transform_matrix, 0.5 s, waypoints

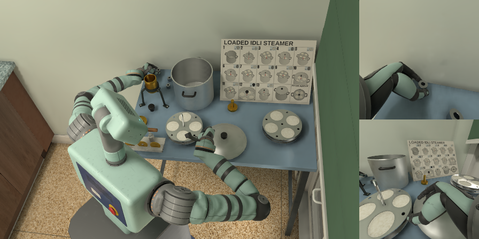R 439 20 98, 7 71 -71, 100 -8 2, 28, tips 12 11 104, 12 67 105, 5 37 62. L 641 504 32, 68 -33 -65, -44 -90 0, 8, tips 13 -24 105, 13 -53 106, 5 -37 57. Base. Camera -214 -675 1412, 39 49 -78, 68 -73 -12
right matrix: 0.046 0.997 0.069 0.439 0.704 -0.082 0.705 0.020 0.709 0.016 -0.705 0.098; gripper: 0.028; thumb: 0.012 0.011 0.104; index: 0.012 0.067 0.105; middle: 0.005 0.037 0.062
left matrix: 0.581 -0.442 0.684 0.641 -0.289 -0.897 -0.334 0.504 0.761 -0.003 -0.649 0.032; gripper: 0.008; thumb: 0.013 -0.024 0.105; index: 0.013 -0.053 0.106; middle: 0.005 -0.037 0.057
base: 0.000 0.000 0.000

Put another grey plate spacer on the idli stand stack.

right matrix: 0.046 0.997 0.070 0.438 0.704 -0.082 0.706 0.020 0.709 0.017 -0.705 0.098; thumb: 0.012 0.012 0.104; middle: 0.005 0.037 0.063
left matrix: 0.377 -0.807 0.455 0.589 -0.525 -0.591 -0.613 0.406 0.763 -0.008 -0.646 0.188; gripper: 0.000; thumb: 0.013 -0.030 0.103; index: 0.014 -0.047 0.104
